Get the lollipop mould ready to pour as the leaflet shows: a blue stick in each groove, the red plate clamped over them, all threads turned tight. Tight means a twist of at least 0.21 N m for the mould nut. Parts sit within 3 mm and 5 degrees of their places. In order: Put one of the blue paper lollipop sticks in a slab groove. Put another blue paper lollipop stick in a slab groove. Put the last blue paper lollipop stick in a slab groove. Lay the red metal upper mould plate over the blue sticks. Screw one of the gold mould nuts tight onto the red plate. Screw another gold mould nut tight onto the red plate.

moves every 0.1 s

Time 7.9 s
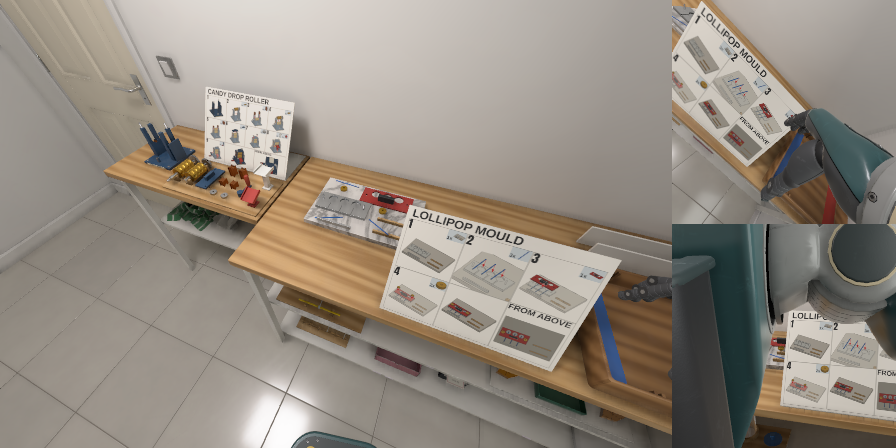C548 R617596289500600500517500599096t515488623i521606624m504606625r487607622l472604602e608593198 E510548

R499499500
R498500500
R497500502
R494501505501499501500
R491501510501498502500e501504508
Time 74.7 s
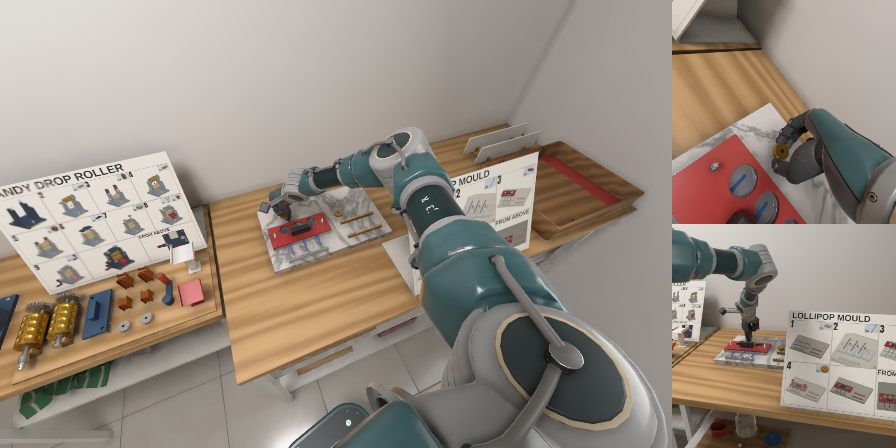C550 R453663395501600500431501572020t515528624i524563625m506563625r490540560l479540555e529568341 E466551

Rl500500498
R499494495r500501497l500500498
R498484491500499500500
R497475481500495501500t500512497i499494498r500501498l500501498
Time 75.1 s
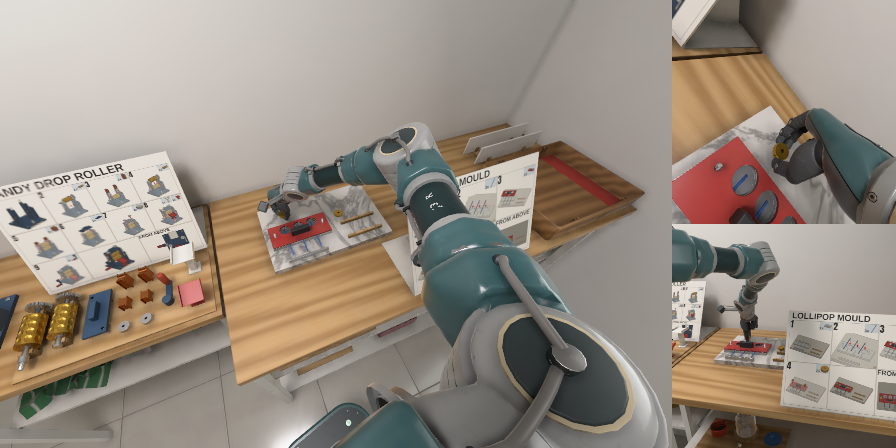C550 R453659393501600500430500571020t515528624i524563625m506563625r490541558l479540553e530567341 E466551

R496470466500490501500
R494473454500487500500
R493480449500486500500i499494499r500502499l500501499e516484501
R494494456499488500500
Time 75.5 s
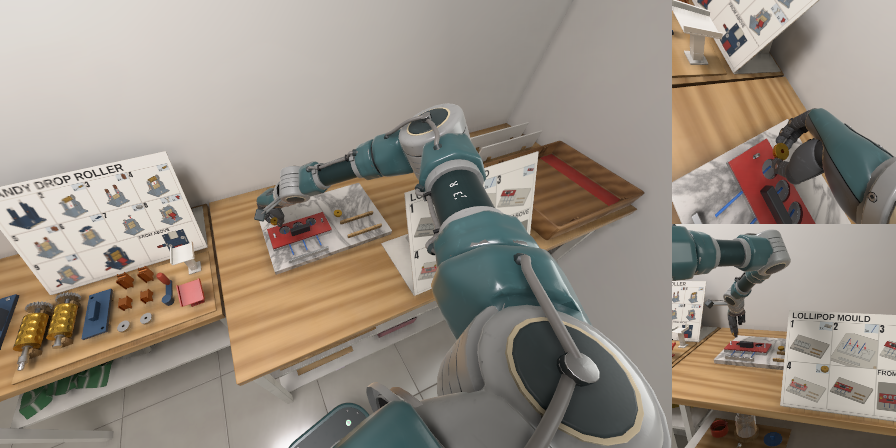C550 R451649376500600501418499557020t515528624i524563625m506563625r490542556l478542551e539559342 E466551

R496507472499492500500
R498513486499496500500
hold
hold
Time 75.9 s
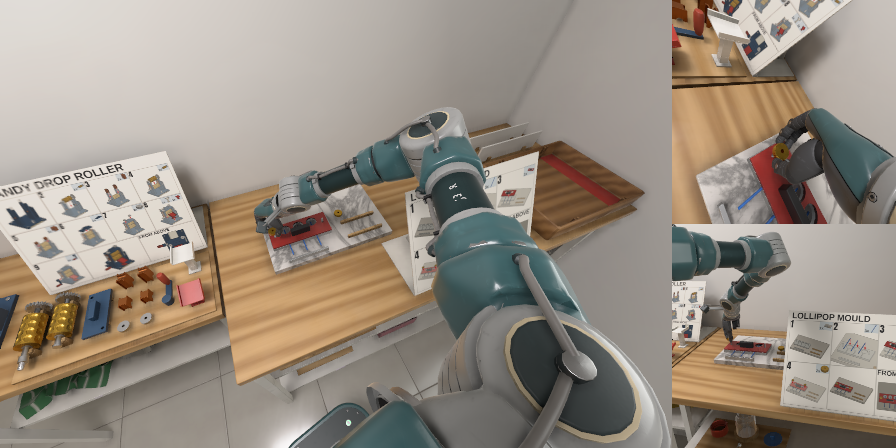C550 R450653370499600500415499553020t515528624i524563625m506563625r490543556l478542551e540561342 E466551

hold
hold
R501500499
hold
R501501500
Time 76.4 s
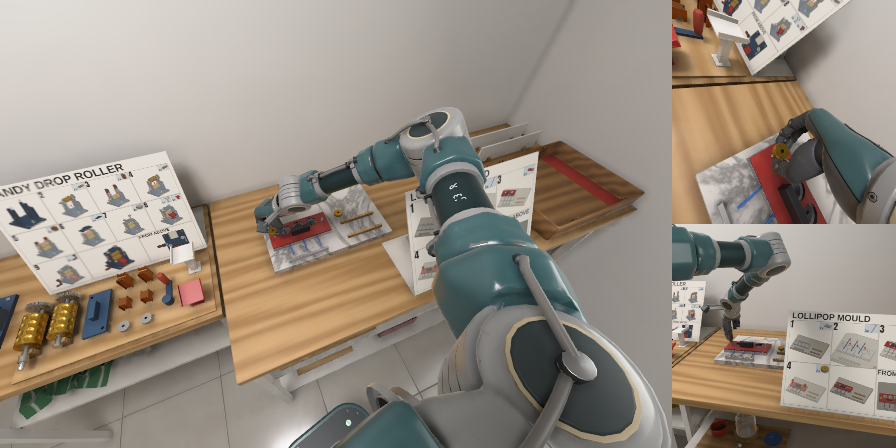C550 R450653371499600500415499553020t515528624i524563625m506563625r490543556l478542551e540561342 E466551

R501503499
R500505498
R500505498
R500499498
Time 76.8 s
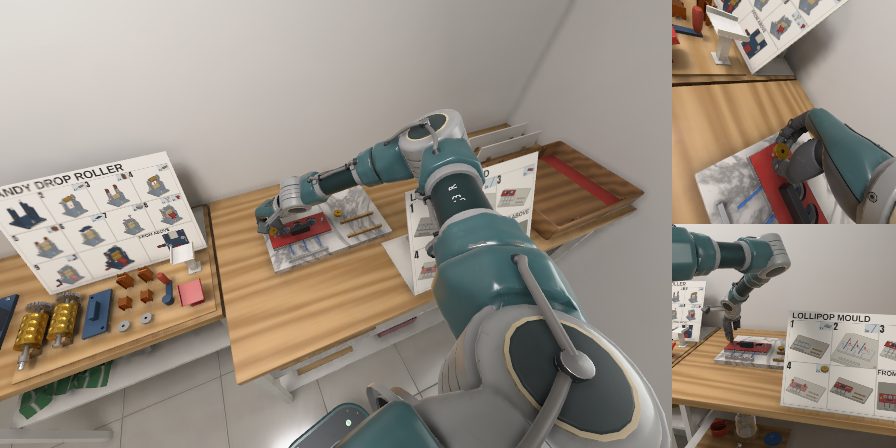C550 R450654371499600500415499553020t514528624i523563625m506563625r490543556l478542551e540561342 E466551

hold
hold
hold
hold
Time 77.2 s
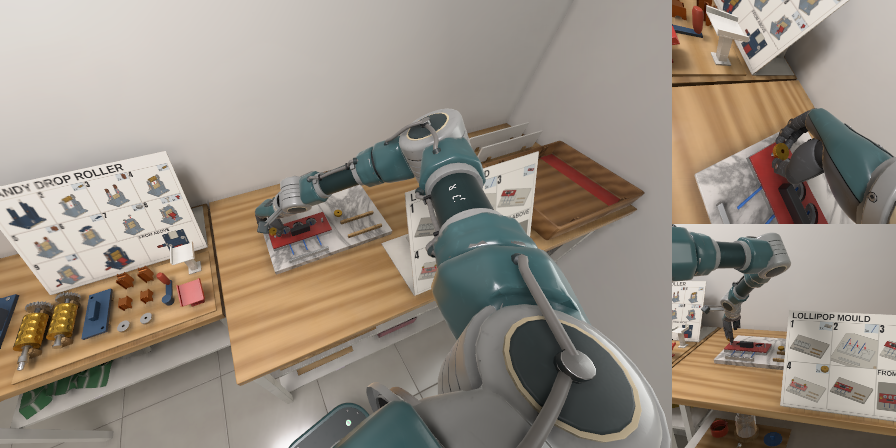C550 R450654371499600500415500553020t514528624i524563625m506563625r490543556l478542551e540561342 E466551

hold
R500498498t500511498i499493498
R500496498
hold
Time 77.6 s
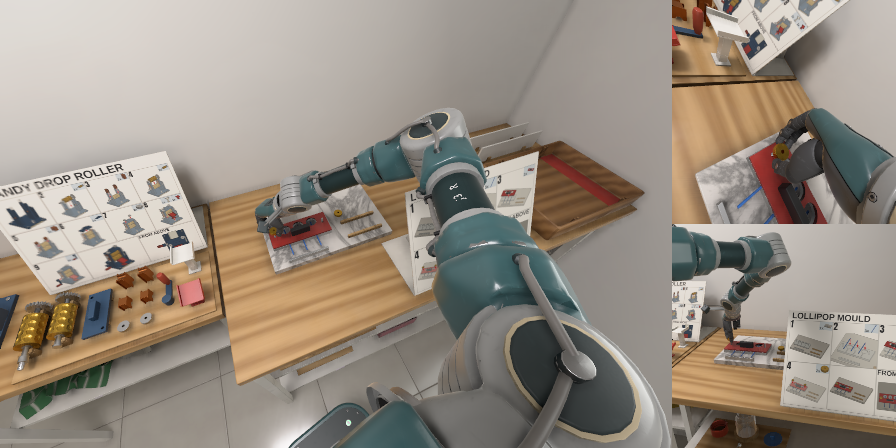C550 R451653371499600500415500553020t514527624i524562625m506563625r490543556l478542551e540561342 E466551

hold
hold
hold
hold
R499499499
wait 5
R499501498
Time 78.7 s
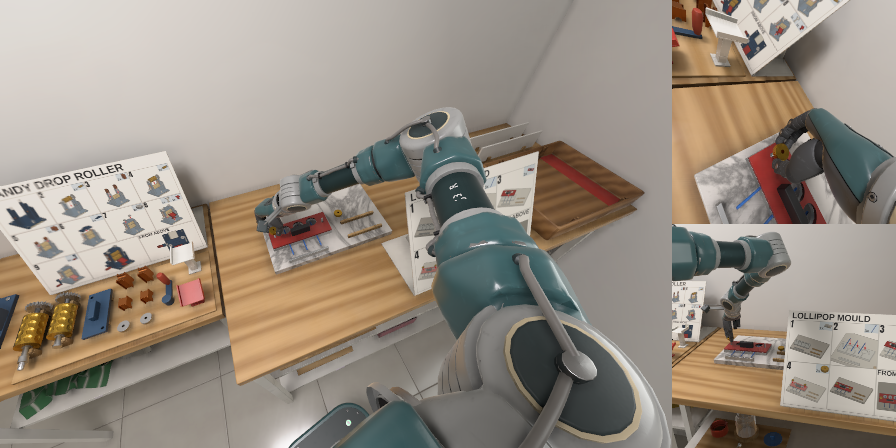C550 R450653371499600500415500553020t514527624i524562625m506563625r490543556l478542551e540561342 E466551

R499503498
R500505498
R500505498
R500505497
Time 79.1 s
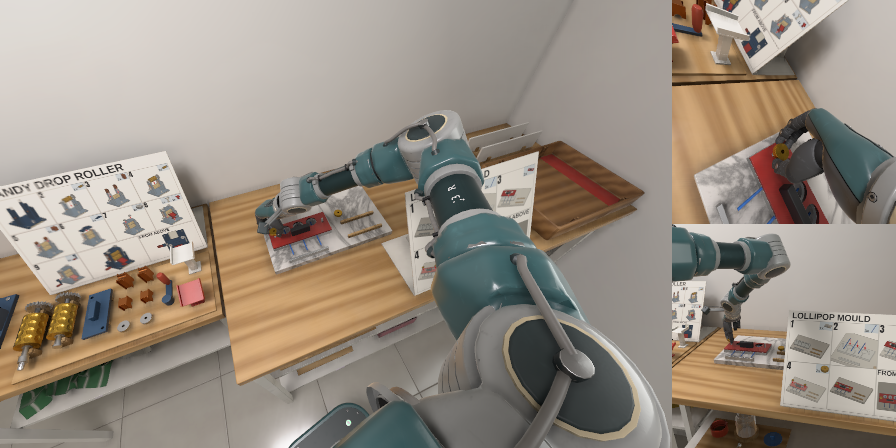C550 R450655371499600500415500553020t514527624i524562625m506563625r490543556l478542551e540562342 E466551

R500505497
R500505498
R500504498
hold
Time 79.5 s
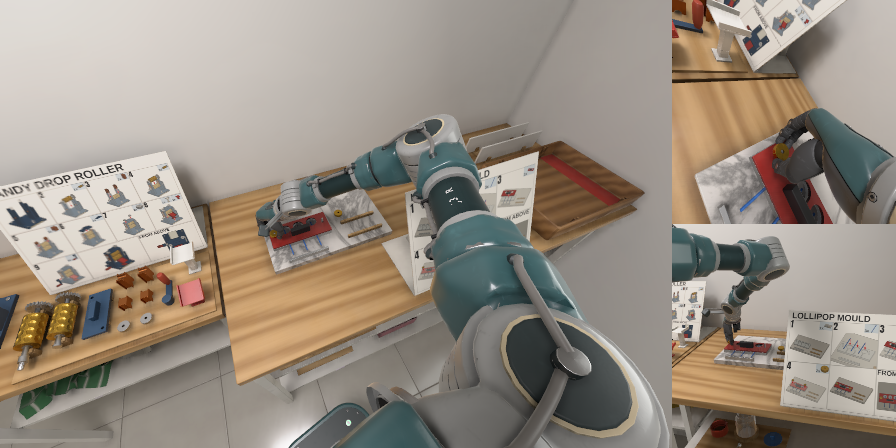C550 R450657371499600500415500553020t514528624i524563625m506563625r490543556l478542551e539563342 E466551

R500500498
R500499498
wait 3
Rt502511497i498492497m501495498
hold
Rt501506499i499496499m500497500
Rt499500500i501500500m499500500
Rt500499500i501501500m499501500
R500500498500501500500t500499500i500502500m500502500
Rt500498500i500502500m500502500
R500500498t500497500i500503500m500503500
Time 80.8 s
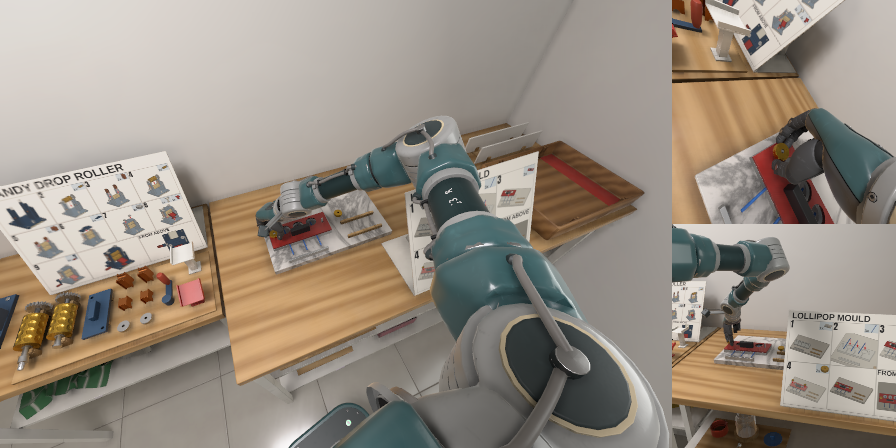C550 R450657371499600500416500554025t514526625i524565625m506566625r490543556l478542551e539564342 E466551

R495500499t500494500i500508500m500507500r500499504l500499503
R487500499501499499500t501495500
R482499500501498499500r500498507l501498506
R483499500m501502500l500499503
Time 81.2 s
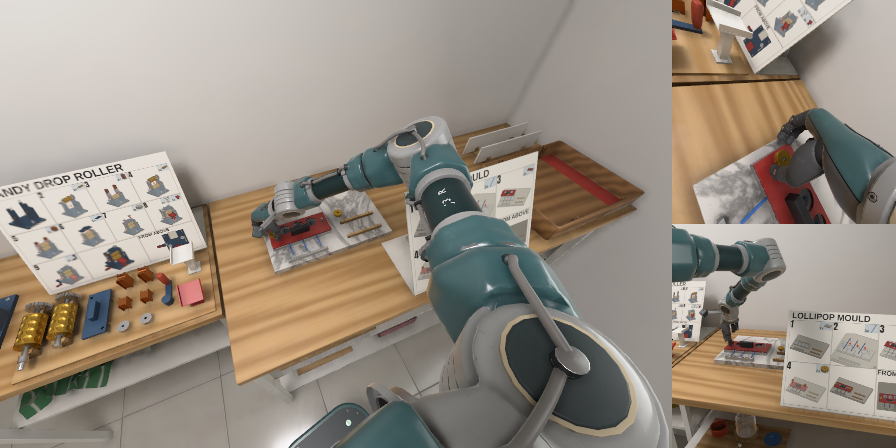C550 R446658371500600500415500553041t514516625i524573625m506573625r490541560l478540554e534564342 E466551

R486499503t501504499r499501503l500500503
R489499506t501509499r500500502l500500502
R493498511t499511499r500500502
R498498514t496513499r500499502
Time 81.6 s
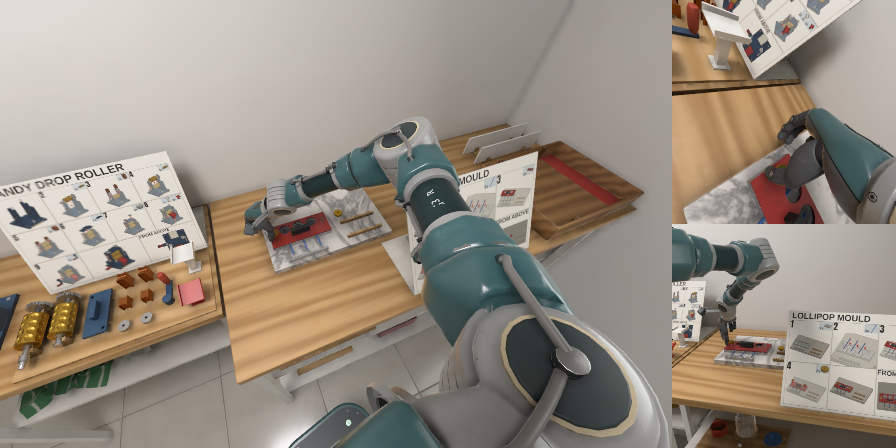C550 R441658373500600500415500552043t521515625i524573625m507573625r490541565l478540558e529564342 E466551

R504499514t493511499l501500501
R510499512t490508499
R514499507t490501499
R516500501t492496500l500499501
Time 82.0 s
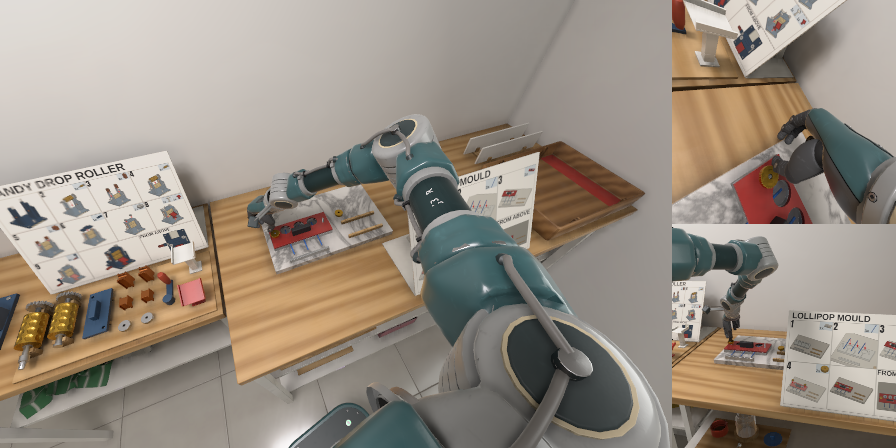C550 R444657378500600500415500553027t514531623i524573625m507573625r490541566l479540559e531563342 E466551

R514501494t496492501
R511500489t499490502e510497500
R507500486t501490502
R501500485t503491501
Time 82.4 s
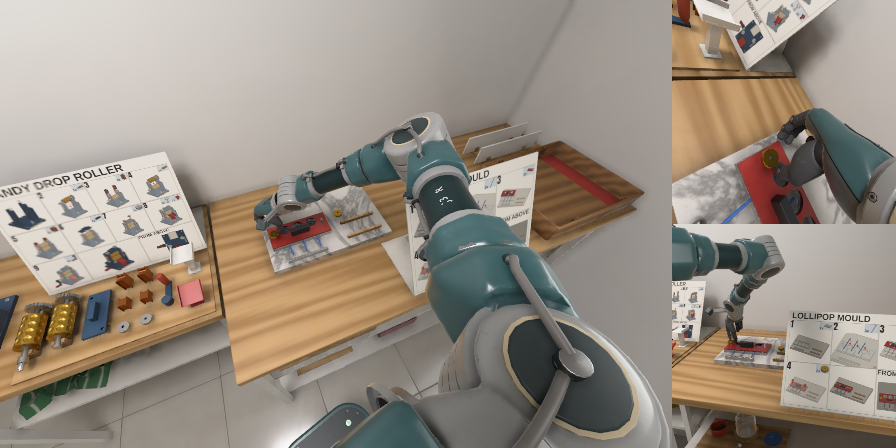C550 R448658375500600501415500552036t509522624i524573625m507573625r490540566l478539560e535563342 E466551

R496500485t505495501
R492499488t506498500
R489499492t507501500
R487499497t505504500
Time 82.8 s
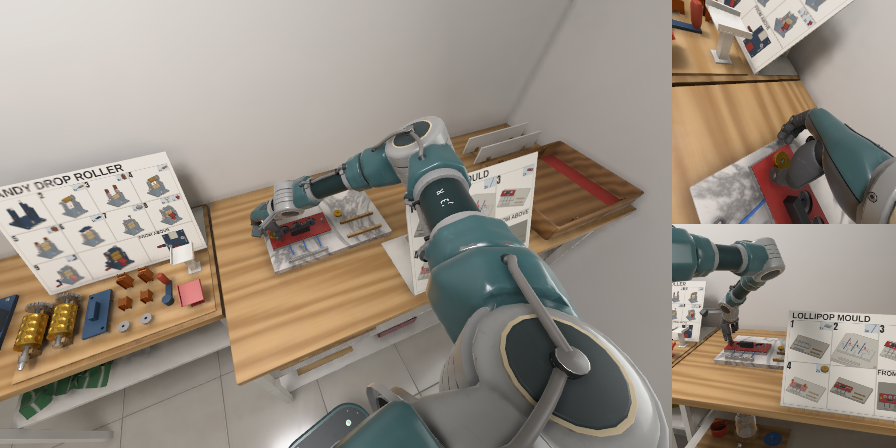C550 R446658371500600500415500552044t514514625i524573625m507573625r490540566l478539560e534564342 E466551

R488499502t504506500
R490499507t501508500
R494499510t499509499
R499499513t496509499
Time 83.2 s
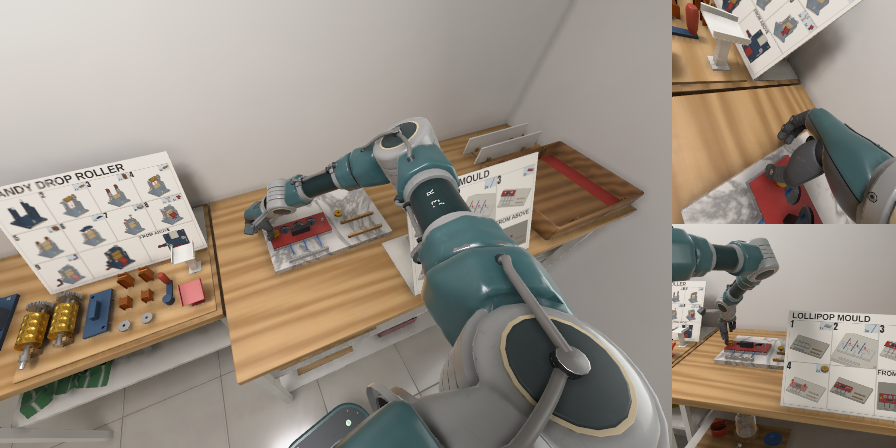C550 R441658373500600500415500552041t521517625i524573625m507573625r490540566l478539560e530564342 E466551

R505499513t494508499
R510499512t491505499
R514500507t490500500e505496501
R517501501t491495501e508496501
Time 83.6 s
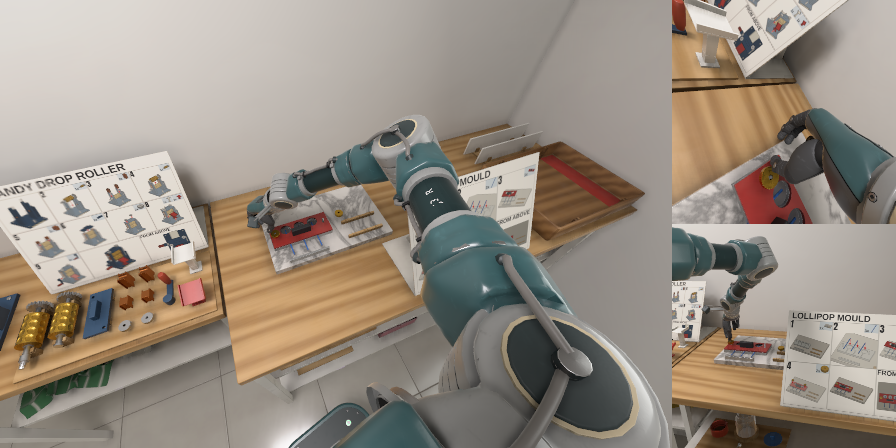C550 R443657377500600500415500553028t519530623i524573625m507573625r490540566l478539560e530563342 E466551

R516501495t493491502
R513502490t496488502
R508502485t500487502
R502501484t503489501
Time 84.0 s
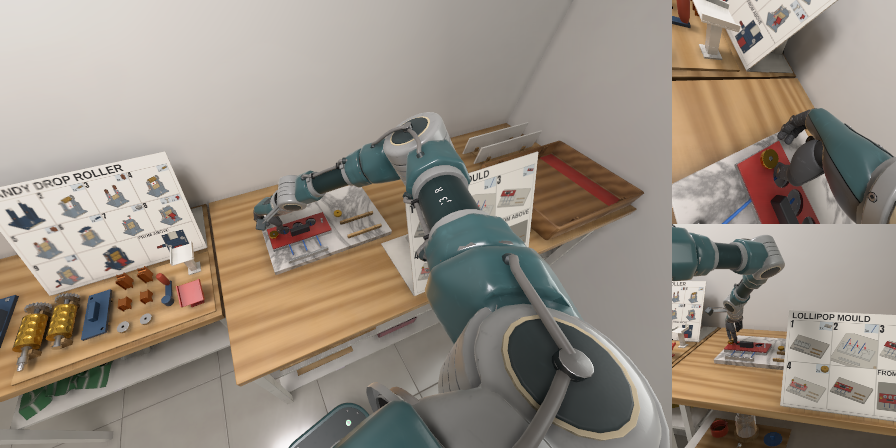C550 R448658375500600501415500553037t508521624i524573625m507573625r490540566l478539560e534563342 E466551

R496500486t505493501
R492499489t505497500
R490500493t505501500
R488499497t504504500
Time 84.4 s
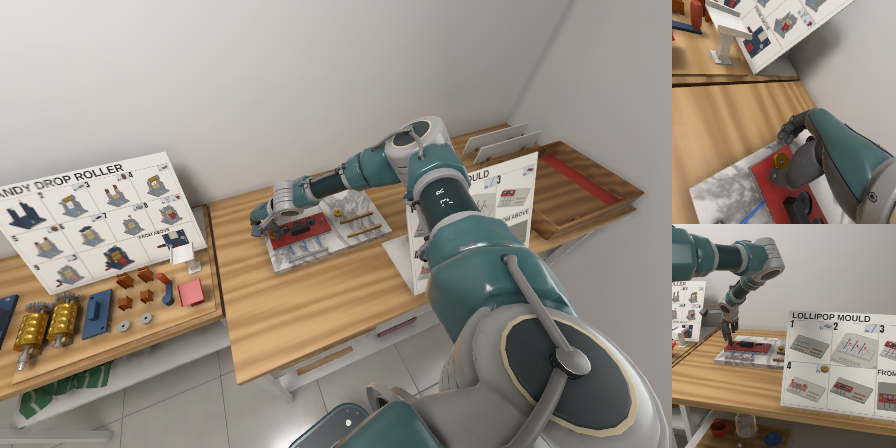C550 R446658371500600501415500553046t513512625i524573625m507573625r490540566l478539560e534564342 E466551

R488499501t503506500
R490499506t501508499
R494499510t499511499
R498499513t497512499
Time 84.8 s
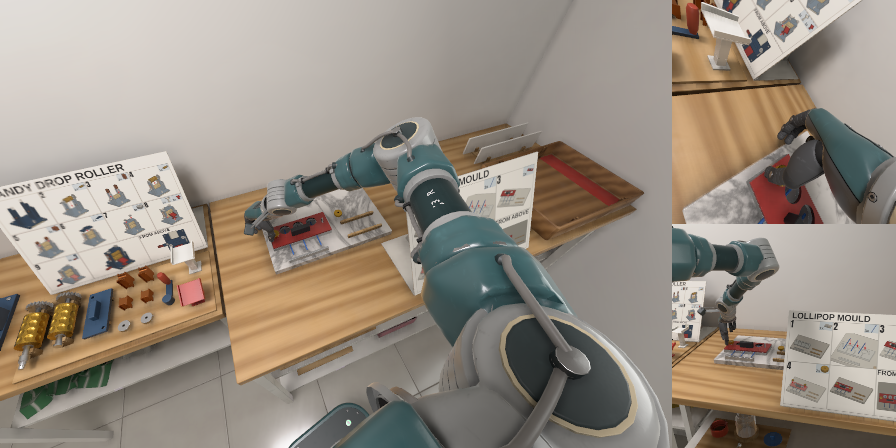C550 R441658373500600500415500552043t520515625i524573625m507573625r490540566l478539560e530565342 E466551

R505499514t494510499e494495501
R510499512t491509499
R514499509t489504499
R517501502t490498500
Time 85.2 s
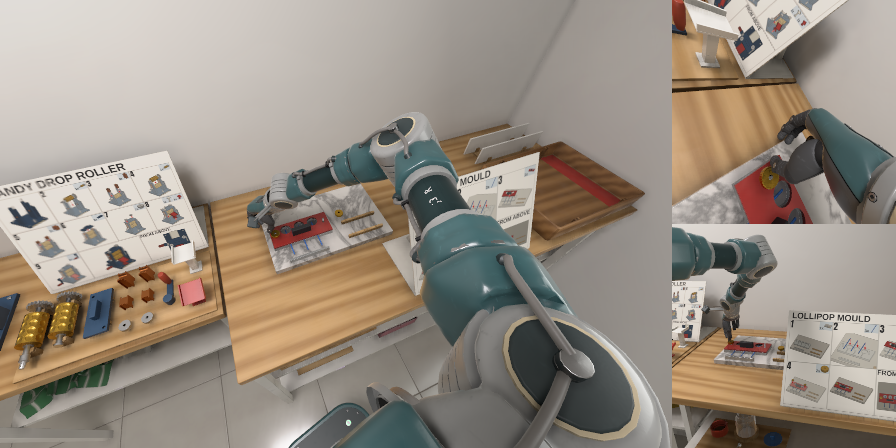C550 R444657378500600500415500553028t518530623i524573625m507573625r490540566l478539560e530563342 E466551

R516501495t492493501
R513501489t495490502
R507501486t499488502
R502501485t502490501
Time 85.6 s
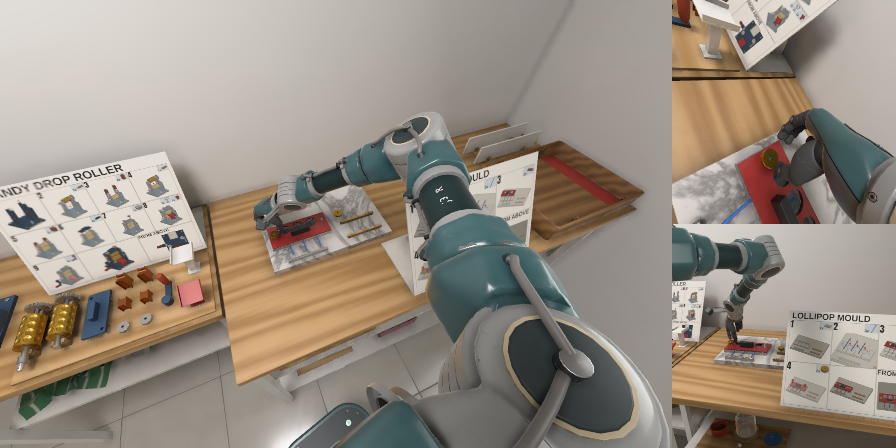C550 R448657375500600501415500553035t508523624i524573625m507573625r490540566l478539560e534563342 E466551

R496500486t505494501
R492499488t506497501
R489499492t507501501
R488499497t506504500
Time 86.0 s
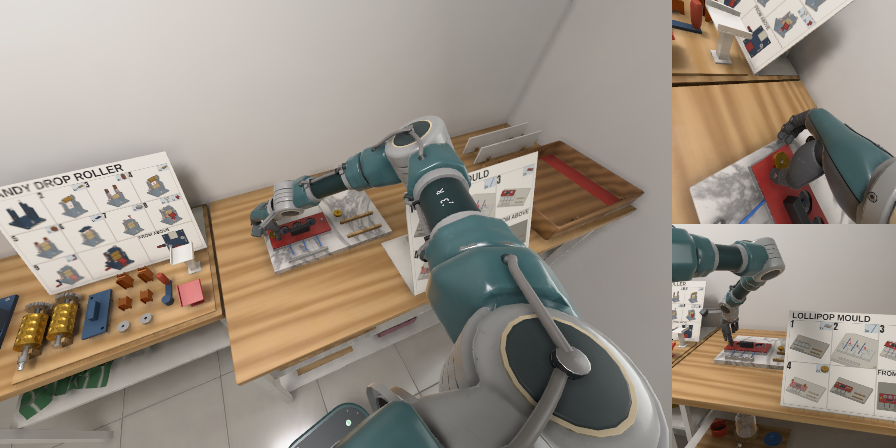C550 R446658371500600500415500553045t513513625i524573625m507573625r490540566l478539560e534564342 E466551

R488499502t504506500
R490499507t502508499
R493499511t500510499e487495500
R498499513t497512499
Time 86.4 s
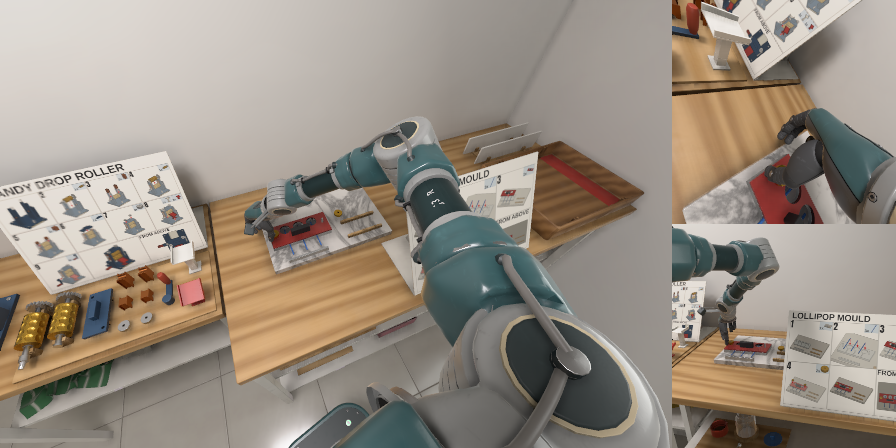C550 R441658373500600500415500552042t521516625i524573625m507573625r490540566l478539560e529564342 E466551

R504499513t495509499
R510498512t492508499
R514499508t490503499
R517500502t490497500
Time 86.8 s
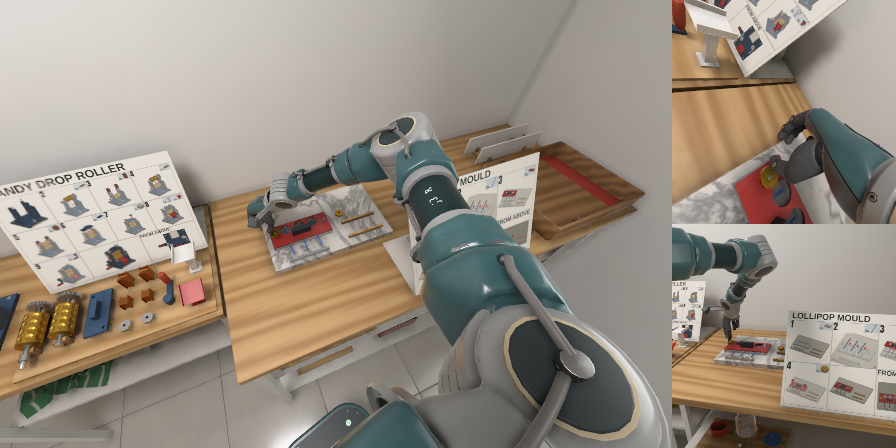C550 R444657377500600500415500553027t519531623i524573625m507573625r490540566l478539560e530562342 E466551

R516501495t491493501
R513502490t494489502
R510502484t498486502
R510502480t502487502
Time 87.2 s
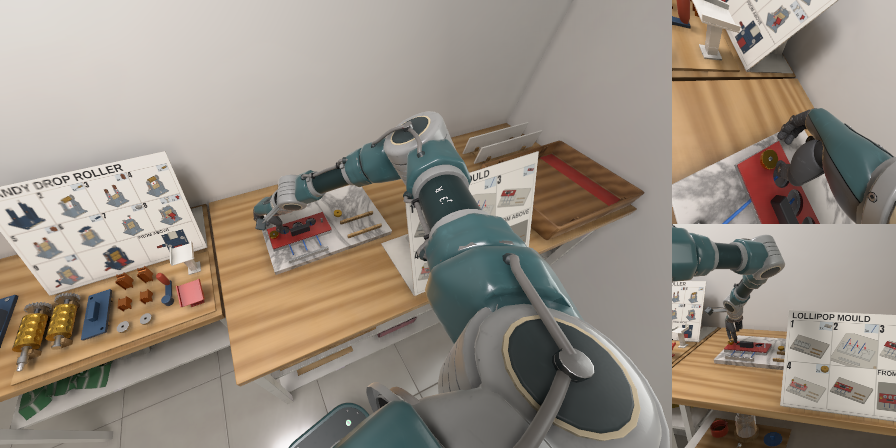C550 R448657375500600501415500552034t507524623i524573625m507573625r490540566l478539560e535563342 E466551

R508500482t505491501
Rt505498501
Rt504502500
Rt503504500
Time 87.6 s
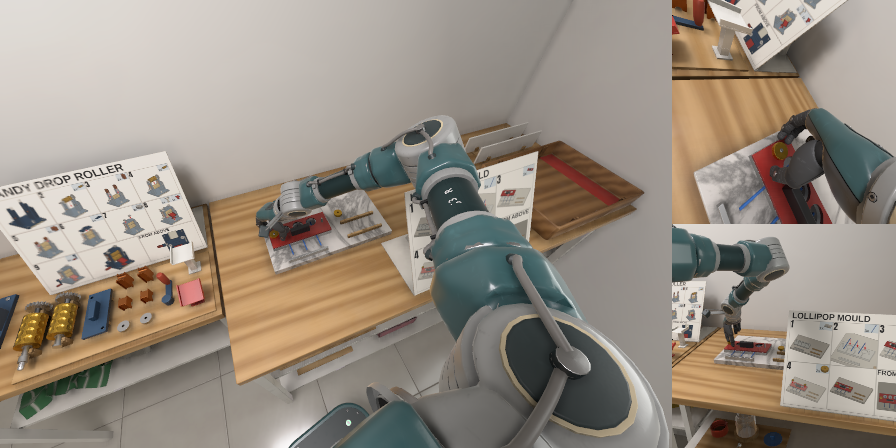C550 R450657371500600501415500553041t514517625i524573625m507573625r490540566l478539560e539564342 E466551

R500499498
hold
hold
hold
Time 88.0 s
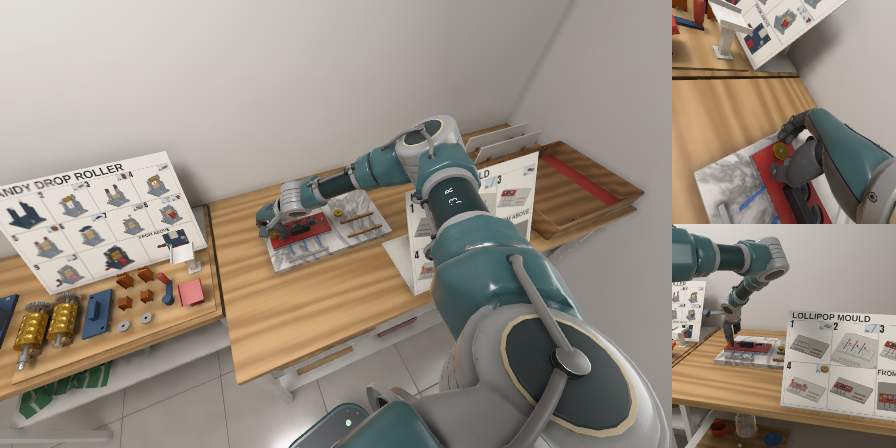C550 R450657371500600501415500553038t515520624i524573625m507573625r490540566l478539560e539564342 E466551

R490500499
R481500499499500500500e479498501
R479500499e477498501
R484498501
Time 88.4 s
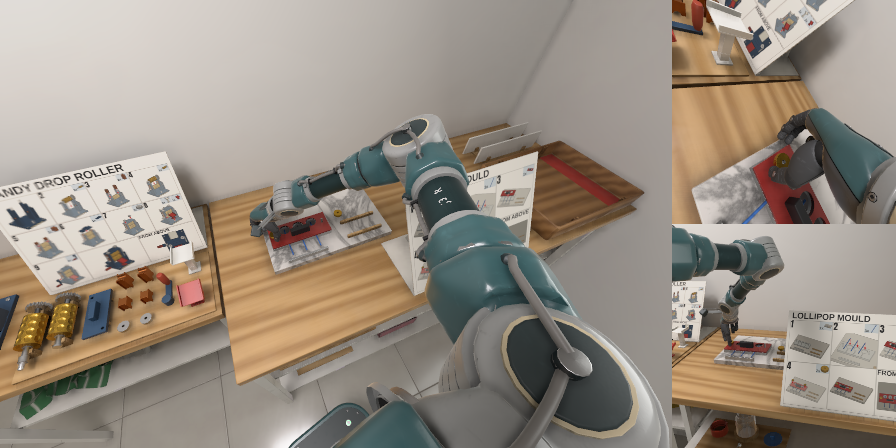C550 R445658371500600499415501552044t515514625i524573625m507573625r490540566l478539560e533563342 E466551

R488498505t500508499
R492498509t499509499
R496499512t497511499
R502499514t495509499
